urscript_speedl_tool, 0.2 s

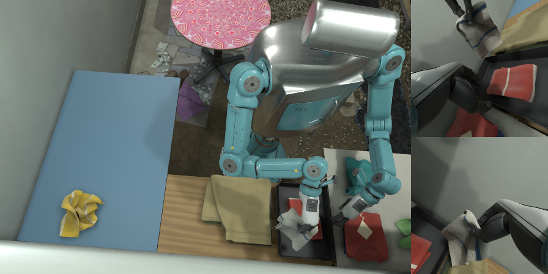R 354 950 93, -4 97 -24, -14 -24 -96, 5, tips 21 38 124, 18 59 125, 4 56 124. L 548 1066 140, -6 100 -7, 66 9 74, 46, tips 15 -16 124, 21 -78 125, 4 -78 125. Base. Camera 1213, 2 92 40, 100 -2 0

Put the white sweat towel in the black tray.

speedl(in_tool([0.000, 0.000, 0.000, 0.00, 0.00, 0.00]), a=5) # right
rq_move(255) # right
set_thumb([0.000, 0.000, 0.000]) # right
set_index([0.000, 0.000, 0.000]) # right
set_middle([0.000, 0.000, 0.000]) # right
speedl(in_tool([0.000, 0.000, 0.000, 0.00, 0.00, 0.00]), a=5) # left
rq_move(133) # left
set_thumb([0.000, 0.000, 0.000]) # left
set_index([0.000, 0.000, 0.000]) # left
set_middle([0.000, 0.000, 0.000]) # left
set_base([-0.021, 0.060, 0.35])
